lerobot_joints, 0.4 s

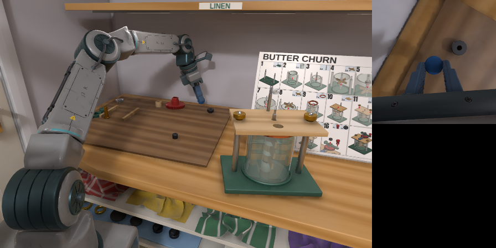R joints -11 51 -50 60 25 66 37, 718 -204 61, 15 -32 -94, -90 -43 0, 27. Torso joints 393. Base. Camera -259 -333 390, 89 17 -42, 19 -98 0
{"j1.pos": -10.9, "j2.pos": 51.3, "j3.pos": -50.5, "j4.pos": 60.0, "j5.pos": 24.9, "j6.pos": 66.4, "j7.pos": 36.7, "grip.pos": 25, "t1.pos": 393.5, "forward.pos": 0.0, "left.pos": 0.0, "turn_left.pos": 0.0}

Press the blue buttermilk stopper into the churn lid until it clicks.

{"j1.pos": -21.6, "j2.pos": 34.4, "j3.pos": -51.9, "j4.pos": 88.4, "j5.pos": 19.3, "j6.pos": 52.2, "j7.pos": 23.2, "grip.pos": 16, "t1.pos": 393.5, "forward.pos": 0.0, "left.pos": 0.0, "turn_left.pos": 0.0}
